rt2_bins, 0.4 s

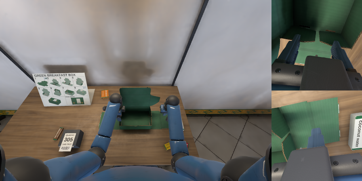R 491 -224 93, 12 0 -99, 0 -100 0, 0. L 481 121 92, 1 0 -100, -100 0 -1, 74. Base. Camera 103 -1 880, 62 0 -79, 0 -100 0

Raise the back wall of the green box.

0 120 88 115 128 143 127 255 128 128 128 128 128 128 54 128 128 128
